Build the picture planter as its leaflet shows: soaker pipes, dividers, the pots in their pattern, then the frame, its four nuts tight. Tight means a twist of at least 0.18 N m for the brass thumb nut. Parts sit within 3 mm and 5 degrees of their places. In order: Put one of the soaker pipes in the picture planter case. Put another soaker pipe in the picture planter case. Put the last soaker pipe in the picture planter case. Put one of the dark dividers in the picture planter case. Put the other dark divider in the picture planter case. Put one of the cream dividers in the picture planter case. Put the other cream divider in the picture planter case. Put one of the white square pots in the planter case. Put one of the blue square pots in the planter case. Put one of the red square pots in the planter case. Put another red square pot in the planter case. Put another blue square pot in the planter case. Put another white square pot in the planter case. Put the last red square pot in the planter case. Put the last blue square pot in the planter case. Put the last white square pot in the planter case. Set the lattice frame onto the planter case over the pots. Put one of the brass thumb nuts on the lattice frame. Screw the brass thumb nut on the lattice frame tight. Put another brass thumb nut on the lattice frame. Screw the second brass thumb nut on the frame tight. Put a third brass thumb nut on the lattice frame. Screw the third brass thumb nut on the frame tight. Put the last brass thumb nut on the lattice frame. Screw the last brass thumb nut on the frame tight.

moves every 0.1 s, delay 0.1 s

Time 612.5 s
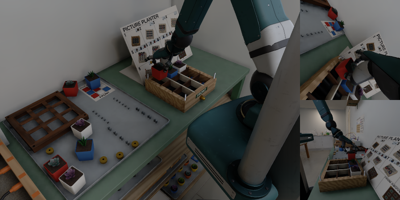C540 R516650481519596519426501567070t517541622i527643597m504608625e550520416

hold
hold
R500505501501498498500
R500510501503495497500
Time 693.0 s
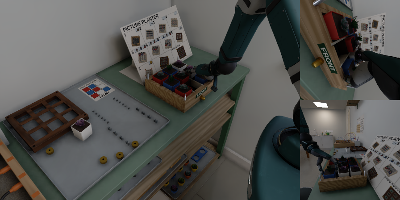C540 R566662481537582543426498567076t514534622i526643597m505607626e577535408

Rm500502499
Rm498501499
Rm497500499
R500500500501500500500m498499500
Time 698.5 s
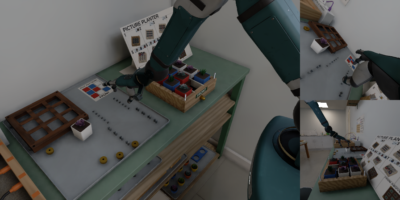C540 R470648427491599513417485554082t515529624i526643597m504608625e540528377

R447501470491499501500
R447502470491499500500
R448505470491500500500
R453511472492500501500
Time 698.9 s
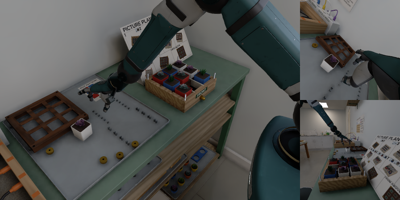C540 R449648415491600500417492555082t515529624i526643597m504608625e530535373

R468520480495500501500
R484526490
R495519497
hold
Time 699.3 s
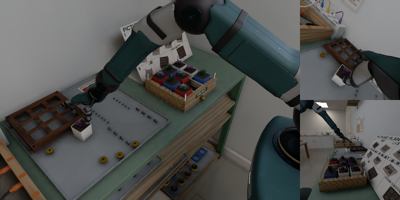C540 R437656408491599493417496555082t515529624i526643597m504608625e524542372

hold
R501500500500500500500
R501502500
R501511500
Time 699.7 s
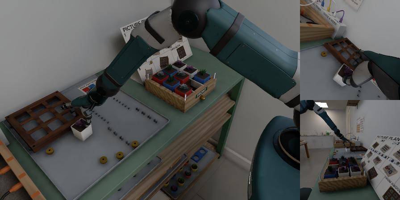C540 R437657408490599493417495555082t515529624i526643597m504608625e523544372

R501521500501499500500
R501523499
R502518499
R502509499500500500500
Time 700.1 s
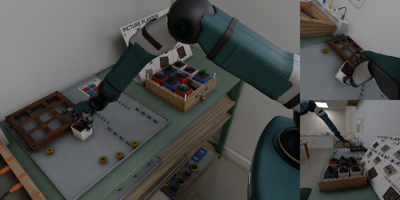C540 R437664408490599494416495554082t515529624i526643597m504608625e521548373

hold
R500501500
hold
Rt499503501m500496501
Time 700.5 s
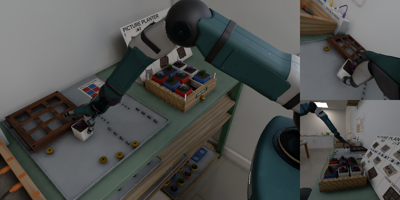C540 R438667407490599494416495554082t515529624i526643597m504609625e521549373

Rt500509498m500496500
Rt500510497
Rt501510497m500498500
Rt501509497m500497500
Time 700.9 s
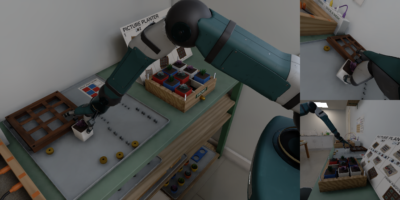C540 R438667407490599494416495554073t515536623i526643597m504606625e521549373

Rt501510497m500495501
Rt501509496
hold
Rm501494501
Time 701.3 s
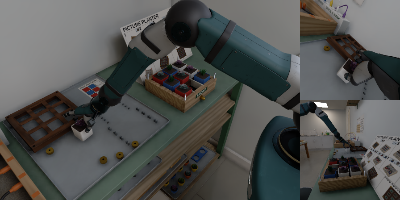C540 R438667407490599494416495554070t516540622i526643597m504607625e521549373

Rm502494501
hold
hold
hold
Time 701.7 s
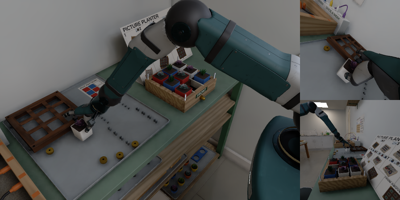C540 R438667407491599494416495554070t516541621i526643597m505608625e521550373

hold
R500499501
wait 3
R500500500503495497500
R500500501507490495500
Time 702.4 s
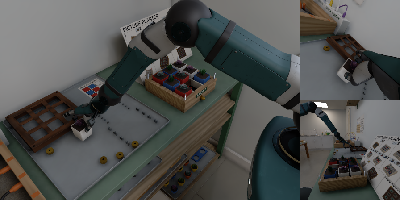C540 R438667408491599494416496554070t516541621i526643597m505608625e521549373

R501500501510485493500
R501500502512482492500
R501500502513480492500
R502501502514480493500
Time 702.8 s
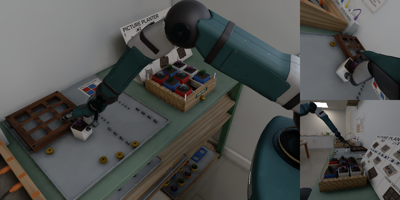C540 R439667409502599511404499529070t517541621i526643597m505608625e520550373

R502501502514480494500
R501501502515480495500
R501501502515480496500
R502501502516480497500
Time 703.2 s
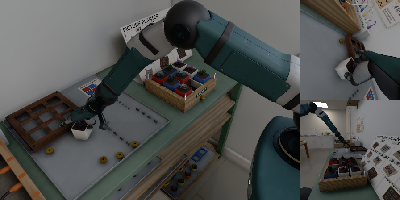C540 R439667411503594533400503501070t517541621i526643597m505608625e520550372

R502501502517481498500
R502501502517482499500
R502501502515485499500
R501501502512488500500
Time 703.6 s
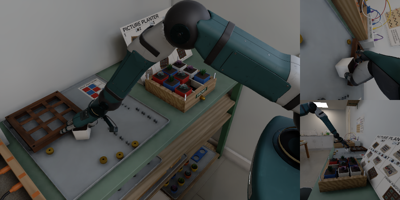C540 R439667412494585552403507479070t517541621i526643597m505608625e520550372

R501501501507493500500
R501498500502498500500
R500486500496503500500
R499472500493506499500
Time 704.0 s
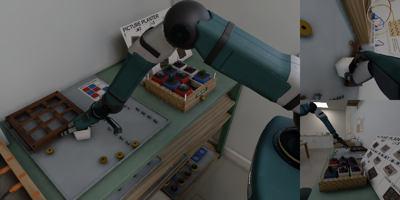C540 R440667412490581558405509472070t517541621i526643597m505608625e520550371

R500456500494505499500
R502445501497503500500
R511443505499503501500
R522450511499504501500
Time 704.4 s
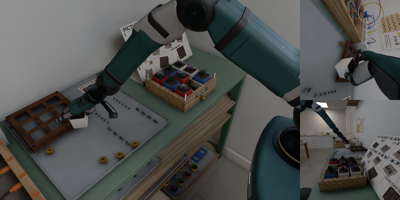C540 R441645413494584553403507478070t517541621i526643597m505608625e528534368

R536464518499507500500
R546477524499509501500
R552488527499510501500
R554495528499511501500
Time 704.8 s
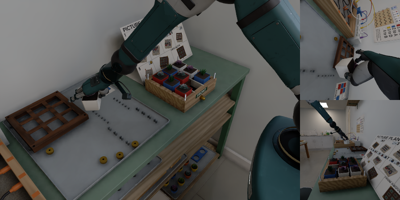C540 R456634420498585553401505487070t517541621i526643597m505608625e538525368

R555499528499511501500
R555500529499512501500
R555500529499512501500
R556500529500513501500
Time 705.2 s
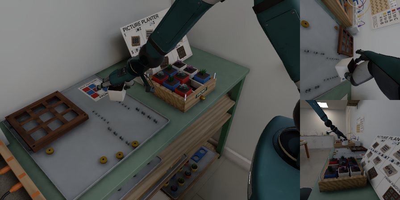C540 R481634432506586551400503506070t517541621i526643597m505608625e550517372

R556500529500513501500
R556499529499513501500
R555500529499514501500
R556500529500514501500
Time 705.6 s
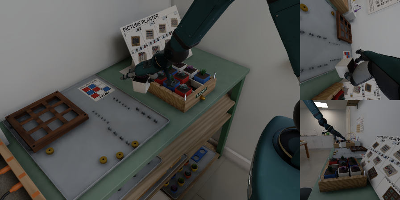C540 R501634442513586549403502522070t517541621i526643597m505608625e557515374

R556500529500514501500
R556499529500514501500
R556500529500515501500
R556500529500515501500
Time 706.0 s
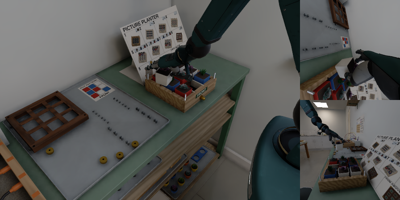C540 R526634454522587544410500544070t517541621i526643597m505608625e567513379

R557503529500515501500
R556507528500515501500
R551517526501513501500
R542527522501511501500
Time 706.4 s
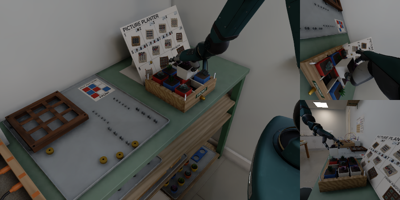C540 R545636464528588539420498560070t517541621i526643597m505608625e573514383

R526535513
R511534505
R503522501
hold
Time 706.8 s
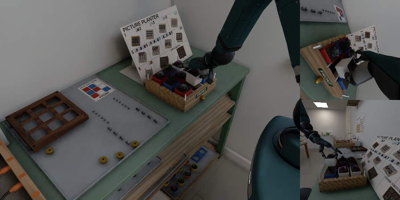C540 R554649468530588537425498566070t517541621i526643597m505608625e574522394

hold
R500500500500500500500
hold
hold
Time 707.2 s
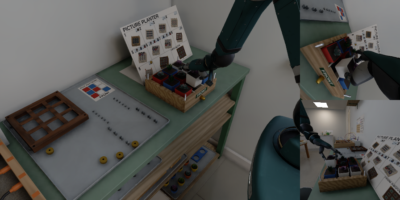C540 R555650468530588537425498566070t517541621i526643597m505608625e574523396

hold
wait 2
R499511498502499500500
R498522497504498500500
R498526498
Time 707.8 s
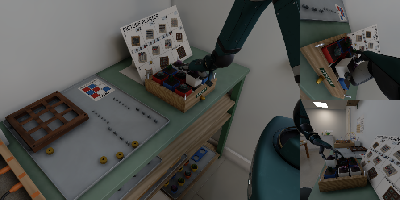C540 R554651468530587538425497566070t517541621i526643597m505608625e573524397

R499522500
R500515501
R501509500
R501504500
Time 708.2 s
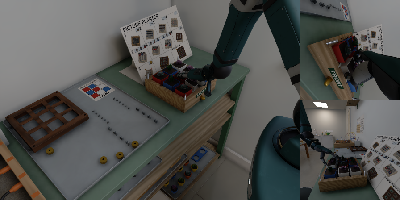C540 R554661468530586541424496565070t517541621i526643597m505608625e571532403

hold
hold
Rt499496500m500499500
Rm500499500
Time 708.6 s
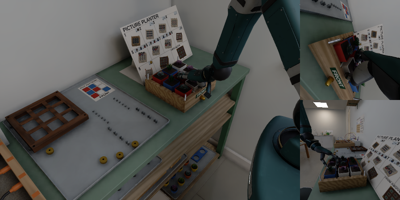C540 R554662468530586541424496565070t516541621i526643597m505609625e571532403

R500500500
Rt499495501
Rt499498500
Rt500499500m500498501
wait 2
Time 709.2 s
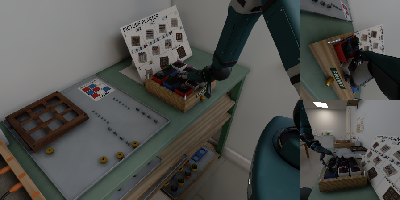C540 R554662468530586541424496565075t515536621i526643597m505609625e571532404

Rm499498501
hold
Rm499498500
Rm499499500
Rm500500499
Rm500501499
R501500500500500500500m501501499
hold
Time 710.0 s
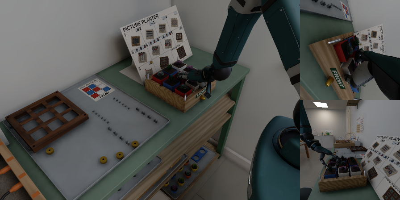C540 R554662468530586541424496565075t515536621i526643597m505610624e571532404

Rm502499500
Rm501497501
Rm501496501
Rm499497501
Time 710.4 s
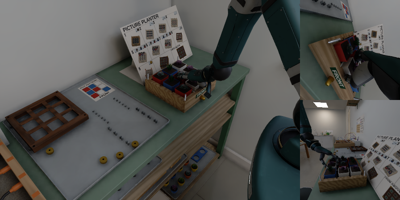C540 R554662468530586541424496565075t515536621i526643597m506610624e571532404

R501498499504500501500m498497501
R501496499510500503500
R500496500515501506500m497498501
R499498501516501507500m498499501
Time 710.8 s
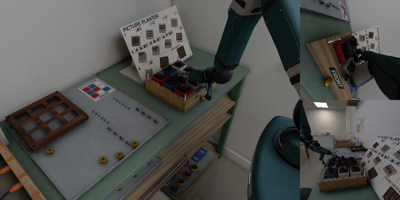C540 R554661468528583549424488564074t515536621i526643597m505608625e571533404

R498499501513501506500m500501500
R498499502t500499501
R498500501t501499501m501502499
R499500501t501499501
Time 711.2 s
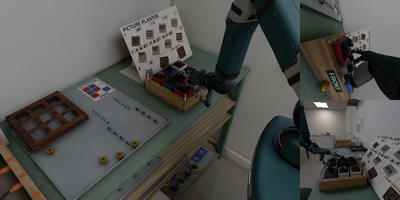C540 R553660469523577560426473562075t515536621i526643597m504608625e570538407

Rt501498501
Rm500501500
Rt500498501
Rt500498501
R499500500t500498501
Rt500498501
Rt500497501
hold
Rt499497501
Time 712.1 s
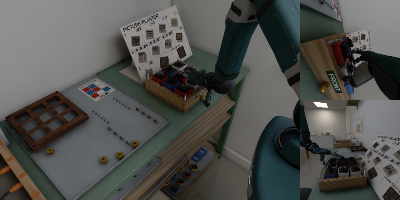C540 R553660469523577560426473562082t516530624i526643597m504610625e570538407

hold
R500492500
R501479499
R502470503497503502500
R503468513491507507500
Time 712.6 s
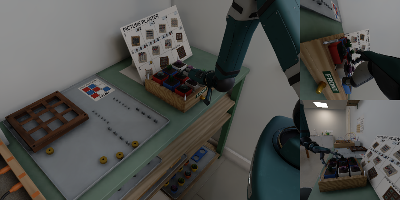C540 R553656469523577560426473562084t515528625i526643597m504610625e570534405

R503474522485511511500
R503483527483514513500
R503489528482516514500
R503493528482517513500
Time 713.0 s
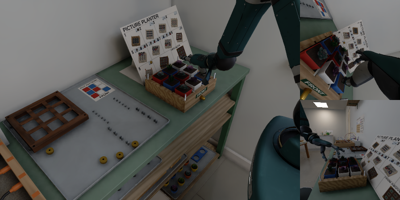C540 R554646476519589542439477576084t515528625i526643597m504610625e575525398

R503495528483517513500
R503496528483518512500
R504496526485517511500
R503496522487515509500
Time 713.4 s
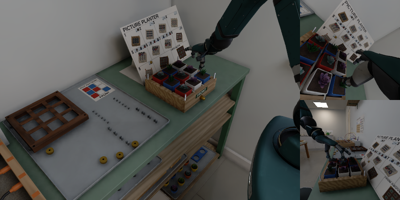C540 R555644487508599514464489593084t515528625i526643597m504610625e577527400

R502498515491510506500
R502499507496505502500
hold
hold
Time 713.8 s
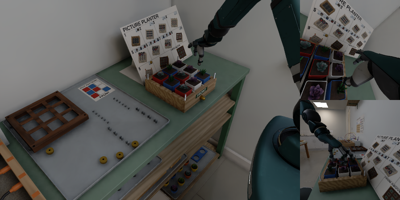C540 R555644493500600500480500598084t515528625i526643597m504610625e578530403

hold
R511500502500502500500t500469500i496466525m500488501
R524500505500504500500t501461498i495463527m500496500
R530500506500505500500
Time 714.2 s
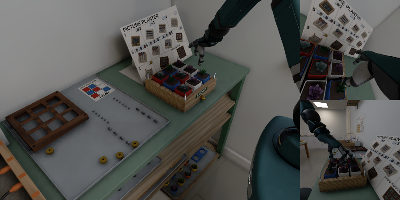C540 R557643493500600500481500598085t515523625i526639602m504608625e578530403

R528500505500505500500t500482497
R518500503i499495502m500502500
R508500501
hold
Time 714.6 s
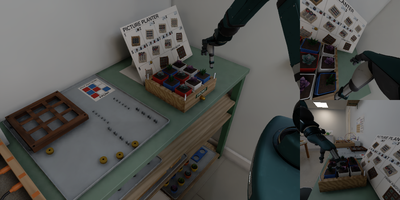C540 R567643495500600500487500599096t515488623i521607624m504606625e583530404

hold
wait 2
B500500503
B499500512
B498500524
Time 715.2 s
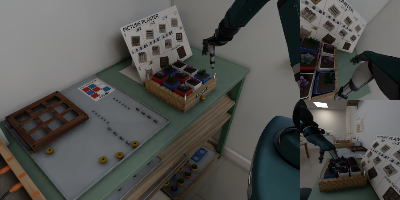C540 R567643495500600500487500599096t515488623i521606624m504606625e582530404

B498500535
R499499500 B498500545
R499500500 B497500554
R499500499 B496500562
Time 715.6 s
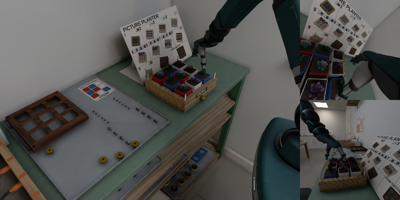C540 R550643490500600500476500597096t515488623i521606624m504606625e574530400

B495500569
B495500575
R499500500 B495500580
B495500582
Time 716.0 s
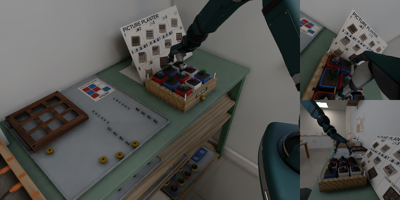C540 R525643477500600500460500591096t515488623i521606624m504606625e566530394

B495500584
B495500584
B495500582
B495500579
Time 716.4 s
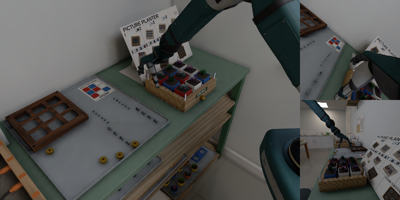C540 R491643450500600500436500577096t515488623i521606624m504606625e552530379

B496500574
B496500569
R500500500 B496500561
B496500553
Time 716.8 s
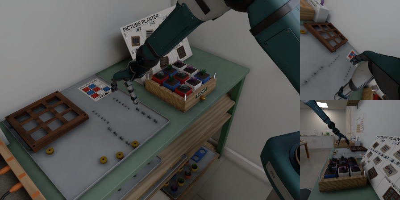C540 R471643423500600500422500562096t515488623i521606624m504606625e545530367

B497500544
R500500500 B498500534
R500500501 B499500523
B499500512
